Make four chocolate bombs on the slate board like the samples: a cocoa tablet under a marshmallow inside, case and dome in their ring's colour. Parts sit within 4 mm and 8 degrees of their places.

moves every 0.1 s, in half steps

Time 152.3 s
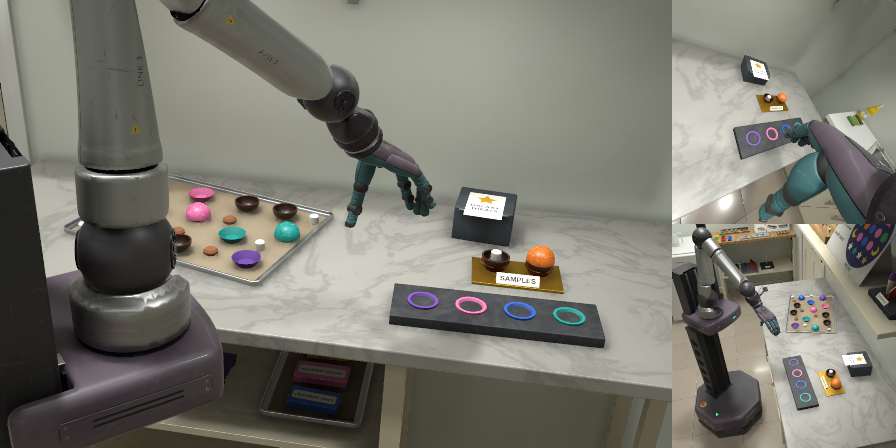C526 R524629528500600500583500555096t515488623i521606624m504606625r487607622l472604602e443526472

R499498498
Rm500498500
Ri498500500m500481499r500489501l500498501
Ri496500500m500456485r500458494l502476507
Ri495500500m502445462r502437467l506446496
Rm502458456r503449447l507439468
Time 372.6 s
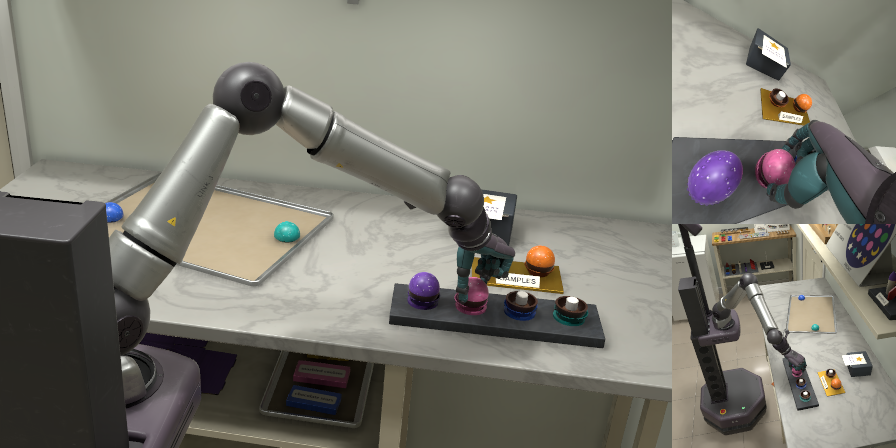C526 R568675550500600500565500576033t515512624i515576625m506545563r490543556l478542551e474583517

R499490498t500496500i500504500
R499476498t500492500i500511500m500499503r500499502l500499501
R496460499t500493500m500500506r500500504l501498505
R473452508t500498500i500506500m500500506r500499504l500499503
R446454521500498500500t500502500m500500506r500498506l501499505
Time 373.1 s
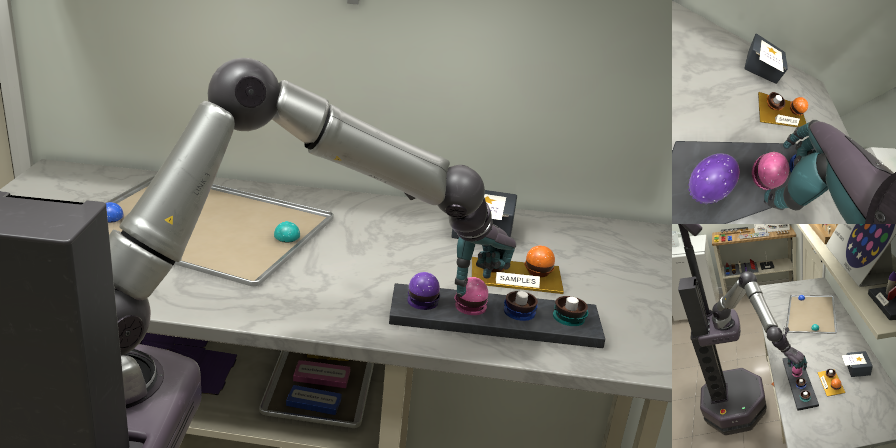C526 R568670550500600500565500576046t515504625i515586626m506544567r490542559l478540554e472581517

R415464537500496500500m500500505r500498505l501499504e429462499
R395472546500494500500m500499504r500499504e417460497
R382478552500492500500m500500503r500500502l500499502
R378482553500492500500r500500502l500500502
R376486554500492500500m500500501l500500501
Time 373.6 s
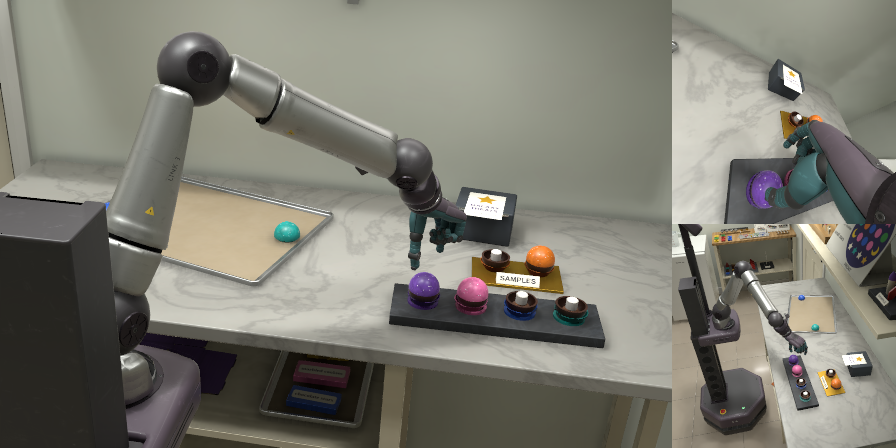C526 R545663561500600500562500578043t515507625i515587626m506544574r490540565l478539559e455572515

R376490554500492500500
R376492554
R378494553501494502500
R378494553501494502500e433482481
R380496552500492500500
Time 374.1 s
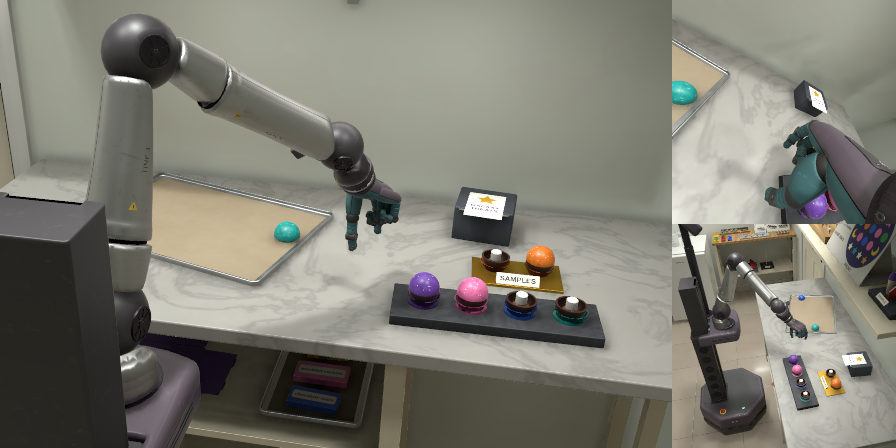C526 R521662572500600500559499581043t515507625i515587626m506544574r490540566l478539559e439566509

R378498553500492500500
R378500553500492500500
R378500553500494500500
R378500553500494500500
R378500553500494500500
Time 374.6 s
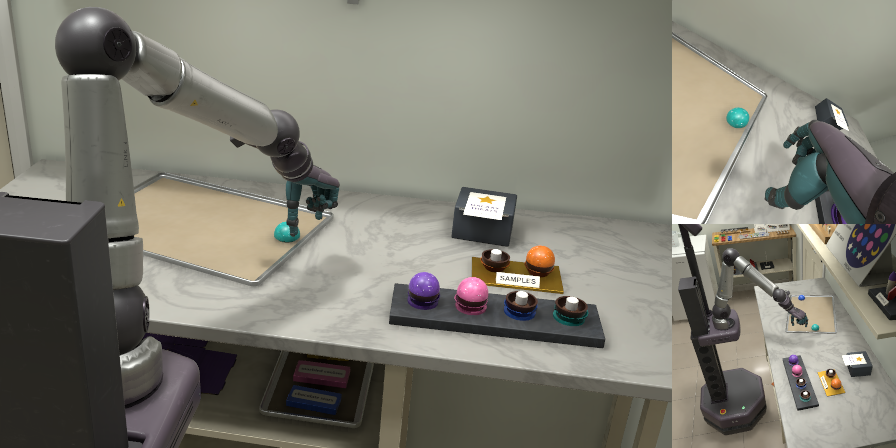C526 R491662585501600500554499584043t515507625i515587626m506544574r490540566l478539559e426564506

R378502553501492502500e438508503
R378504553501492502500
R381504554500492500500
R380504552500494500500
R380506552500494500500
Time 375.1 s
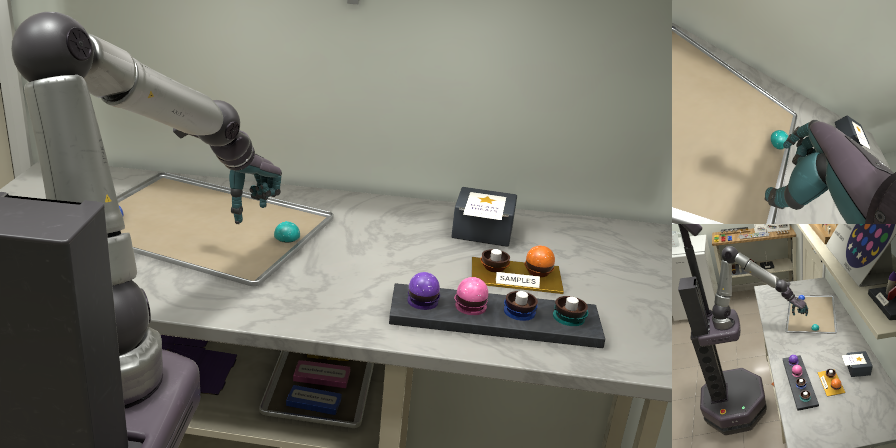C526 R464662597501600500549500587043t515507625i515587626m506544574r490540566l478539559e411567507

R380508552500492500500
R380508552501492502500
R380508552501492502500
R380508552501494502500
R380508552500494500500e426544519
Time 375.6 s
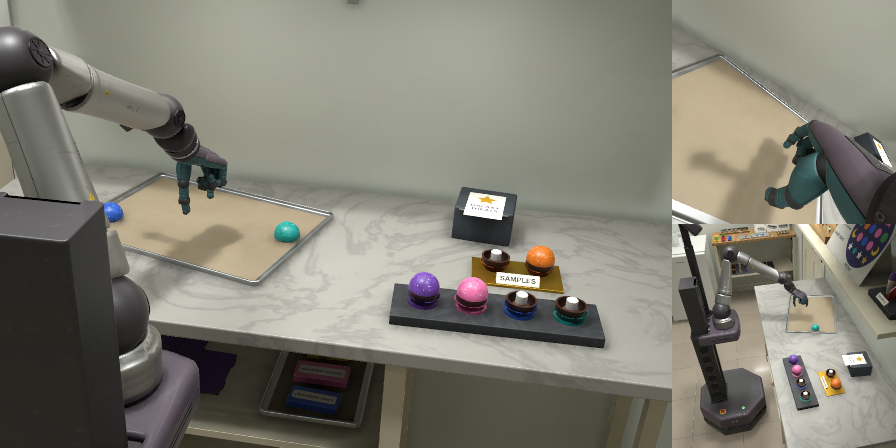C526 R437665609500600500544500590043t515507625i515587626m506544574r490540566l478539559e397573510

R381510554500494500500e428548518
R381512554500492500500e435550519
R380514552501492502500e441550521
R382514552501492502500
R382516552
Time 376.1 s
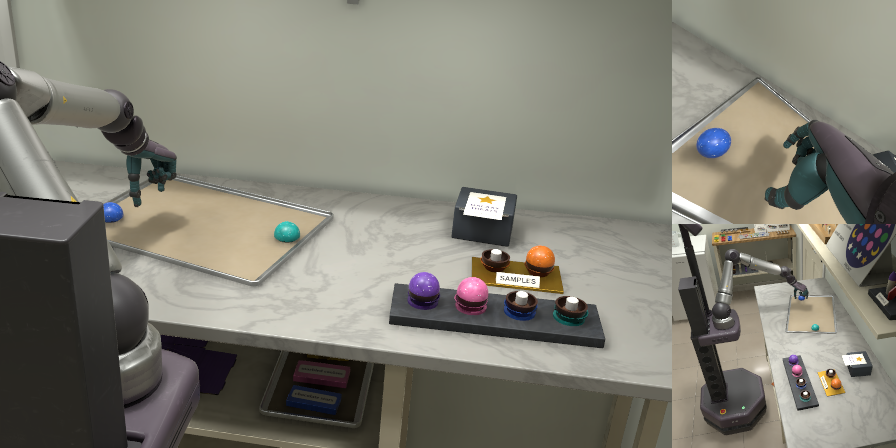C526 R410667621500600500539500592043t515507625i515587626m506544574r490540566l478539559e382584515

R389520548500494500500
R401524544500494500500
R424528532
R450530522
R476522510
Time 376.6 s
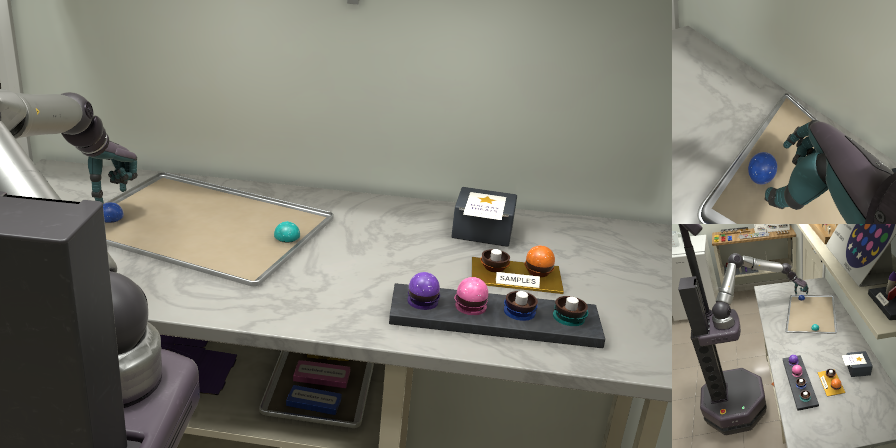C526 R390673631501600499536500593043t515507625i515587626m506544574r490540566l478539559e374595520

hold
hold
hold
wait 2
R503498497
R505498496
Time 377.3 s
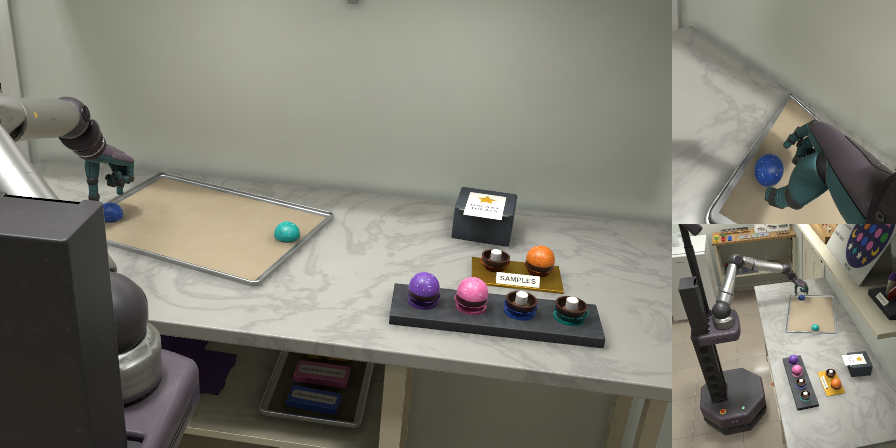C526 R389675631500600500536500593043t515507625i515587626m506544574r490540566l478539559e374596520

hold
hold
hold
R502516499
R502532499
R502544499
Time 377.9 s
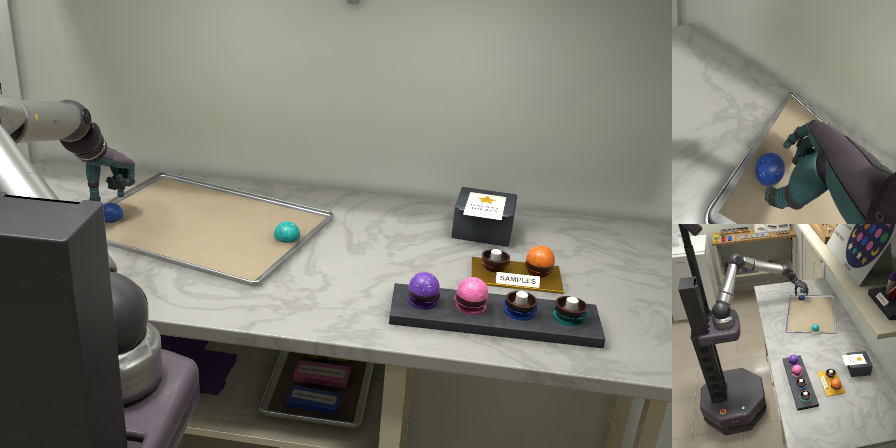C526 R389676631500600500536500593043t515507625i515587626m506544574r490540566l478539559e373597521

R502538499
R502530499
R502520499
hold
hold
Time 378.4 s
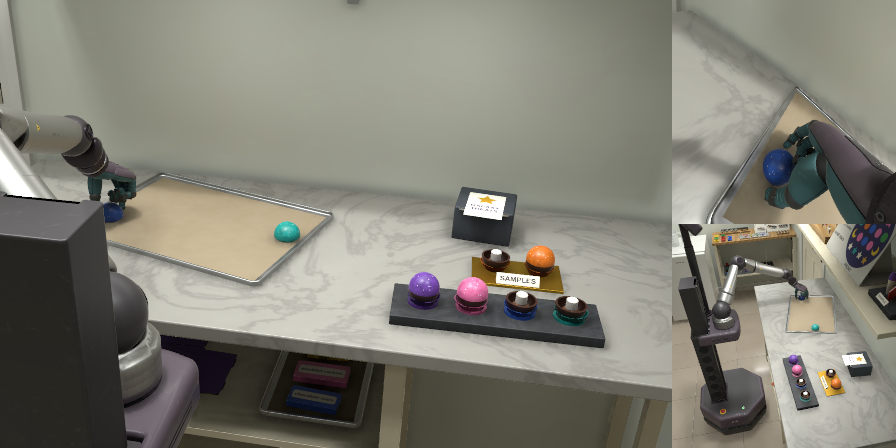C526 R389684631500600500536500593043t515507625i515587626m506544574r490540566l478539559e373600523

hold
Rt500503500i500496500
hold
Rt500503500i500496500
Rt500503500i500495500
Rt500503500
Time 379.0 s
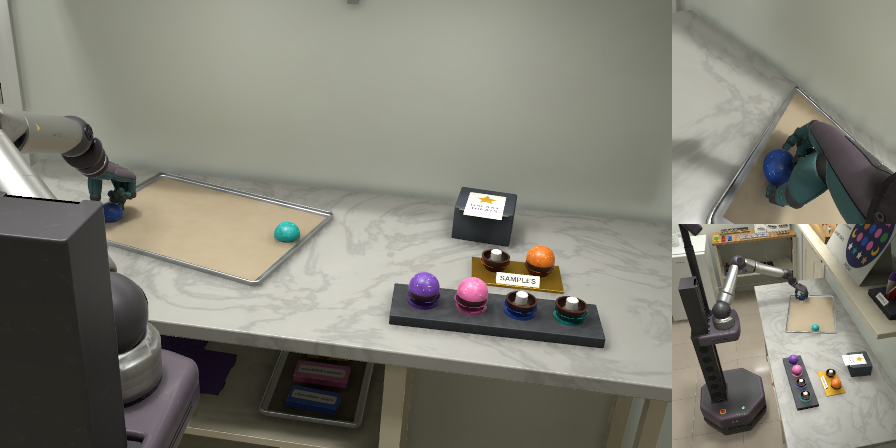C526 R389684631500600500536500593038t515510625i515582626m506544574r490540566l478539559e373600523

Rt500503500i500495500
Rt500503500i500495500
Rt500503500i500495500
Rt500501500i500498500
Rt501506499i501494499m500500498r500500499l501500499
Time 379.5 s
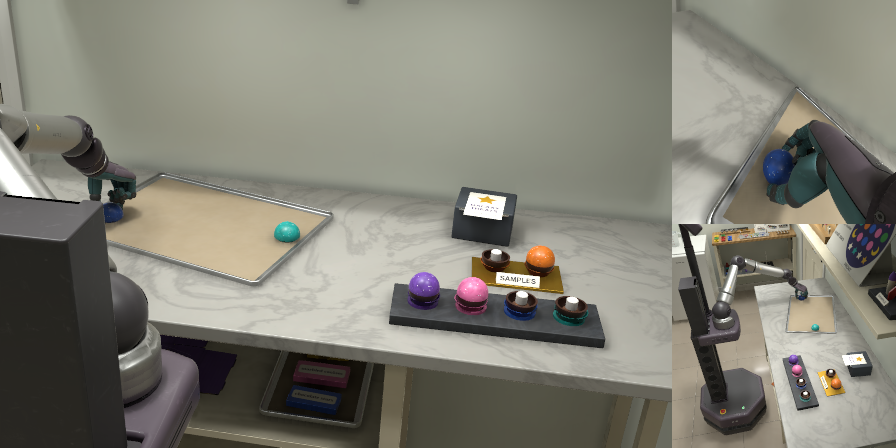C526 R389684631500600500536500593034t514512625i515577626m506543574r490540566l478539559e373600523

Rt501511499i501489498m500500497r500500497l501500497
Rt501512499i501488498m500500497
R503496497t501514499i501487498m500500497r500500497l501500497
R510480493m500500497r500500497l501500497
R522462489t501514498m500500497
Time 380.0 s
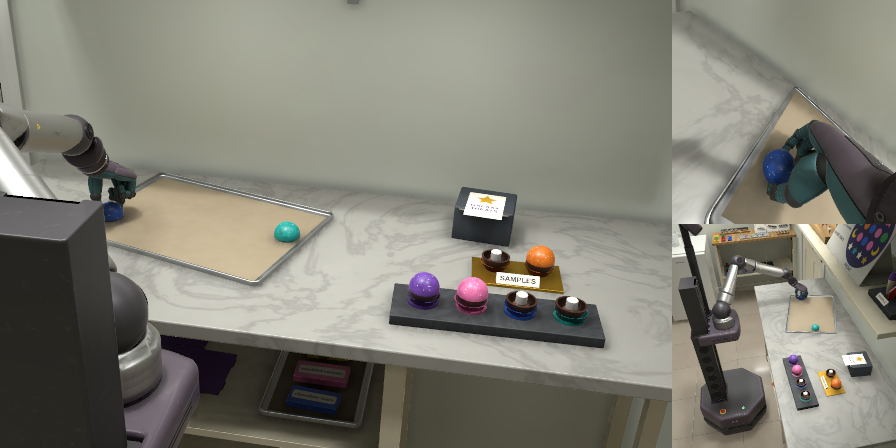C526 R390682631500600500536500593031t515514625i515576625m506544569r490540562l479539555e373599522

R551454476m500500497r500500497l500500498
R583456463500502500500m500500497r500501497l500500498e531450480
R609464453500504500500
R620468448500506500500m500500497r500501497l500501498
R623474444500506500500
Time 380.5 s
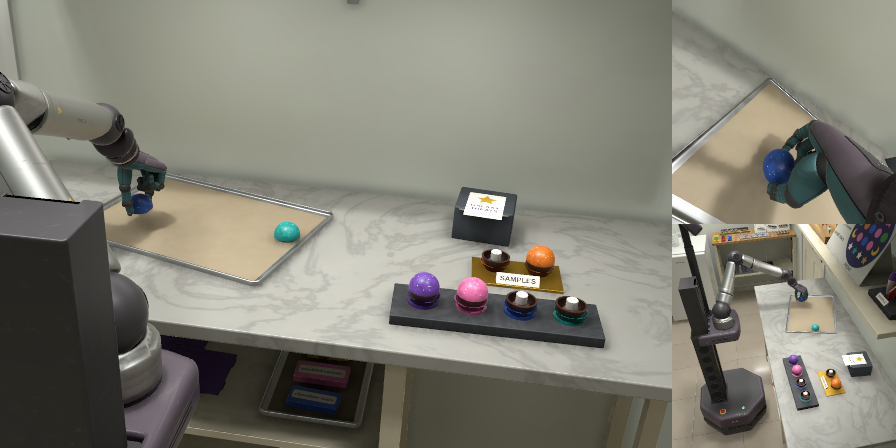C526 R410674623500600500539500592031t515514624i515576625m506544565r490541558l479540552e381588518

R625476444500506500500
R623478444500506500500m500501498r500501499l500501499
R624478446
R625480446500506500500
R625480444499506498500r499501499l500501500
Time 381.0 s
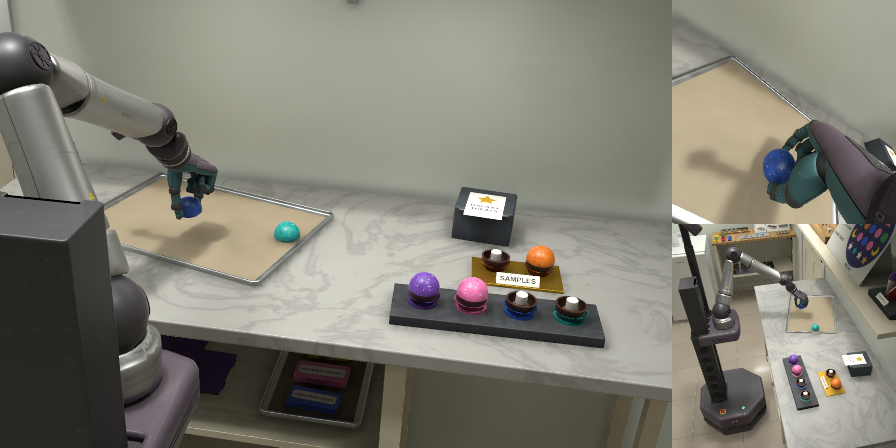C526 R437670611500600500542500591031t515514624i515576625m506545563r490542556l478541551e397575514

R625480444499506498500e568466483
R625480444500506500500e569468485
R625482446500506500500e572472483
R625482446500506500500e573474485
R625482446500506500500e570478484
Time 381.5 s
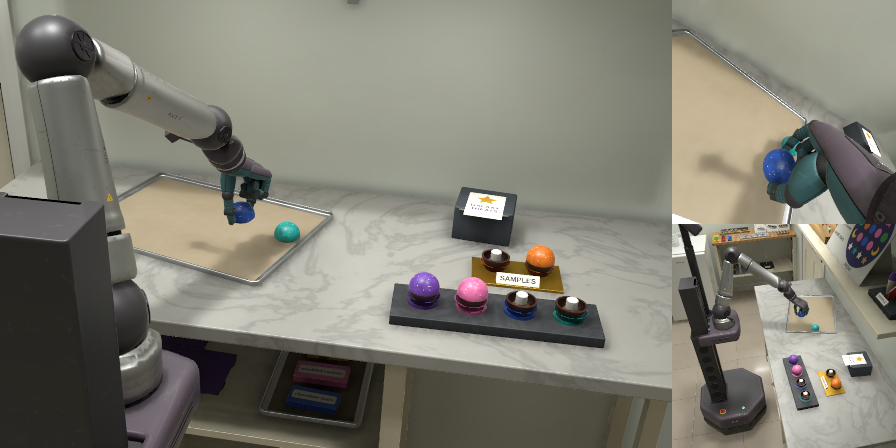C526 R462666601500600500546500589031t515514624i515576625m506545563r490543556l478542551e413568510

R625482444500506500500e569482487
R625484444500506500500e565486488
R625484444500506500500e562492491
R625484446500506500500e560496496
R625484446e557500501
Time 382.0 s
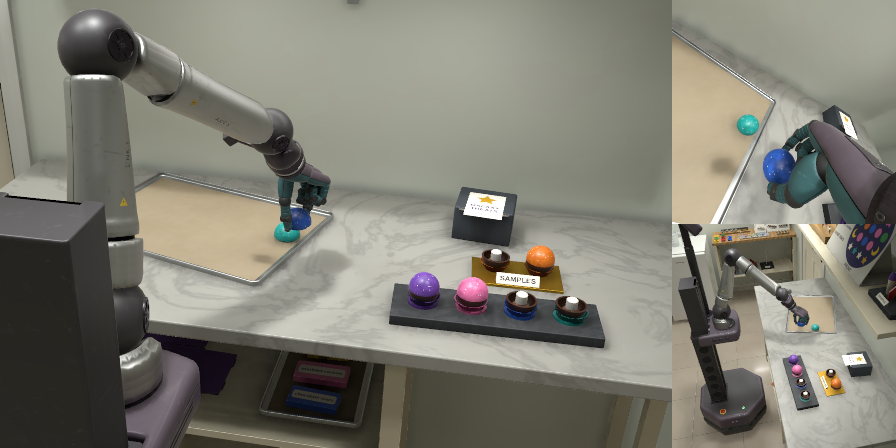C526 R489663589500600500550500587031t515514624i515576625m506545563r490543556l478542551e427565508

R625486444500506500500
R625488444
R625490444500506500500
R625490444502506499500
R625492444502506499500
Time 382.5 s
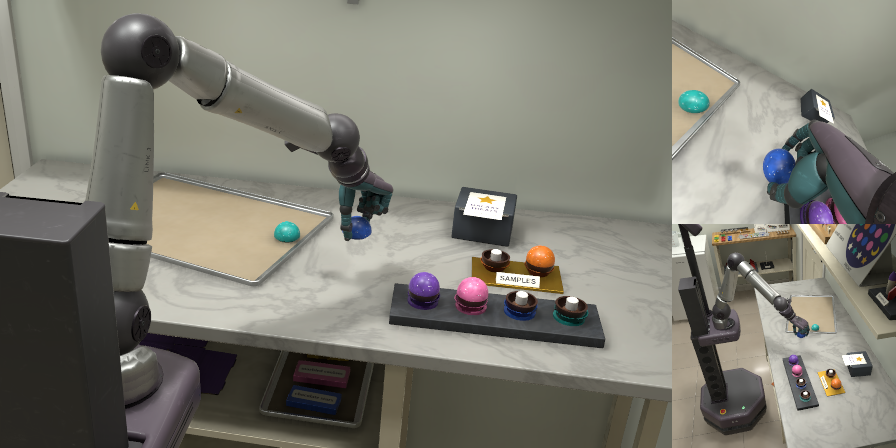C526 R520660576500600500554500584031t515514624i515576625m506545563r490543556l478542551e440567510

R625492444502506499500
R623494444500506500500
R623496444499506498500e569530526
R623498444499506498500
R625500444500506500500
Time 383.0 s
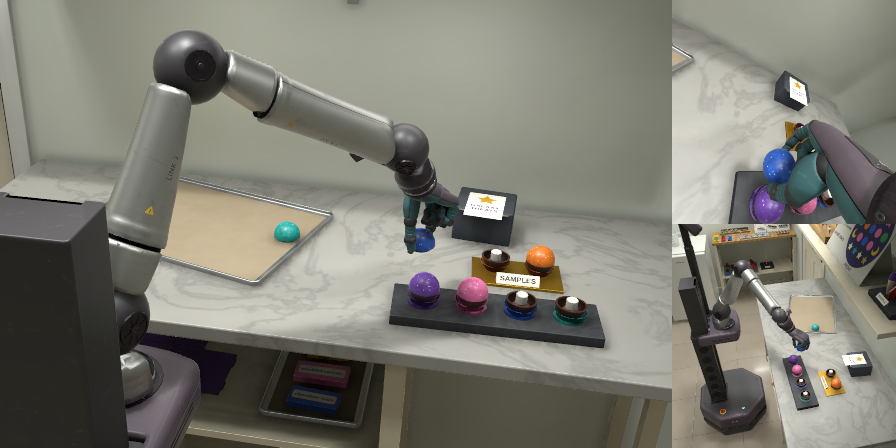C526 R548659564500600500557500582031t515514624i515576625m506545563r490543556l478542551e455572515

R625502444500506500500
R625506444502506499500
R623510444502506499500
R621514445502506499500
R614520449499506498500e589566497
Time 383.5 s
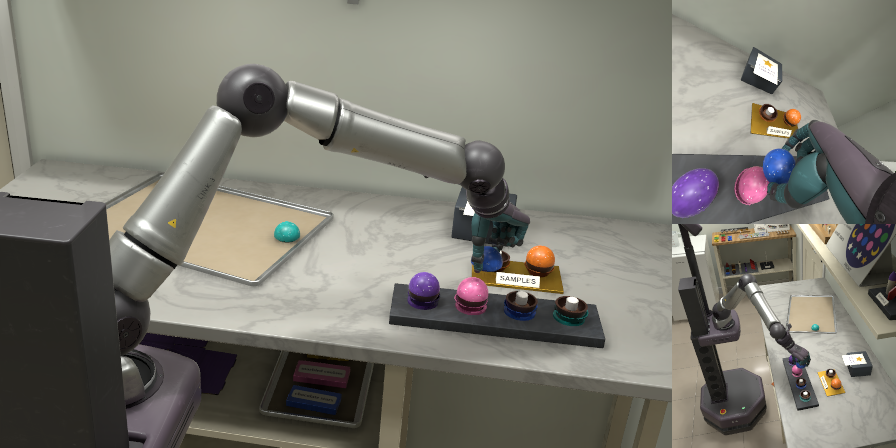C526 R575662553500600500561500579031t515514624i515576625m506545563r490543556l478542551e476583516

R603526453499506498500e582568495
R575532464
R545534477
R519524488
hold
